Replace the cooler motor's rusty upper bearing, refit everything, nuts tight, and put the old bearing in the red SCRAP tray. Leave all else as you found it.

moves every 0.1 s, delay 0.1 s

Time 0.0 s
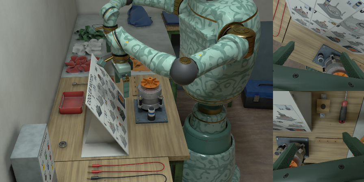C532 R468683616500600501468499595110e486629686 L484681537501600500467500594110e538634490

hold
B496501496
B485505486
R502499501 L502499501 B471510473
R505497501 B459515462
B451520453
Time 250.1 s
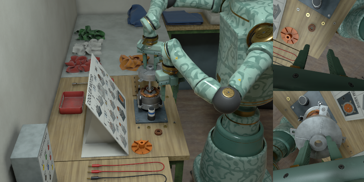C532 R514685589500600501405500532037e537624657 L532693537500600500595500532042e575657482

R500499495
hold
hold
hold
R501504501
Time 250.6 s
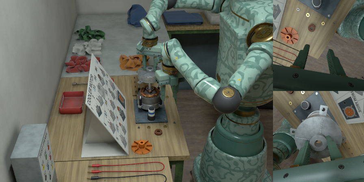C532 R513685586500600500405500532037e537625654 L532693537500600500595500532042e575657482

R501509501
R501513501
R501515501
R500516500
R500516500
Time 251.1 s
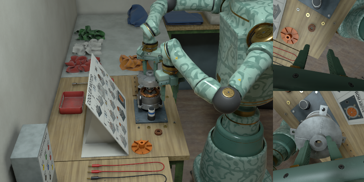C532 R514692586500600500405500532037e536628655 L532693537500600500595500532042e575657482

R501514500
R501512500
R501511500
R501511500
R501509500
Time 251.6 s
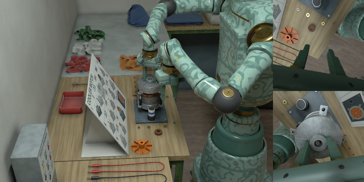C532 R514700586500600500405500532037e536634654 L532693537500600500595500532042e575657482

R501507500
R501506500
R500505500
R500505500
R501505500
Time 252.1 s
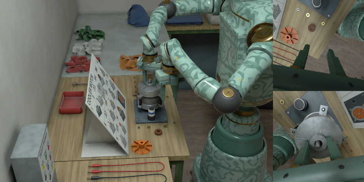C532 R513705586500600500405500532037e537637654 L532693537500600500595500532042e575657482

R501505501
R501505501
R501504501
R500503501
hold
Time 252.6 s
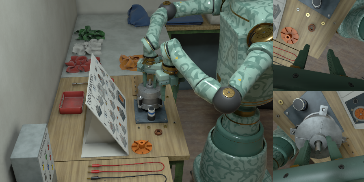C532 R514707586500600500405500532037e537639654 L532693537500600500595500532042e575657482

hold
hold
R500499500500500500500
hold
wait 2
R500500501500500500513 L501500500500500500482
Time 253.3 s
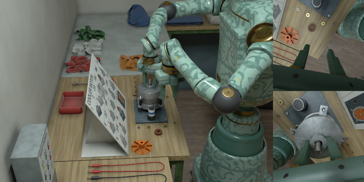C532 R513707586500600500405500532037e537639653 L532693537500600500595500532042e575657482

hold
hold
hold
R501499500
R501495500 L499501501500502500500
R501489501 L496505502500506500500
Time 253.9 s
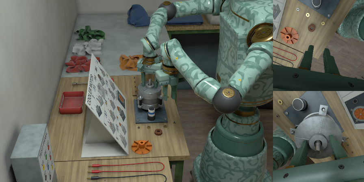C532 R513707586500600500405500532050e537639654 L532693537500600500595500532024e575658482

R501479501 L494509503500510500500
R500470501 L492511504500513500500
R506466506500502499500 L490514505500516501500
R514467514500506499500 L487518506500519501500
R522477524500510500500 L487519507500520501500e498524519
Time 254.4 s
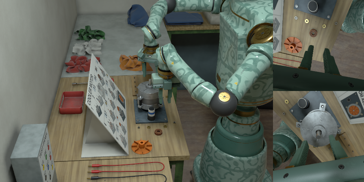C532 R515693588500600500406500535050e536631656 L527700539500600500600500508024e573663486

R529491533501514500500 L487519507500520500500e499522518
R533503536501516499500 L487519507500521500500e497515515
R533512534500515499500 L486519507500521501500
R528524529500513499500 L486519506500520501500
R522535523501510499500 L486518506500520501500
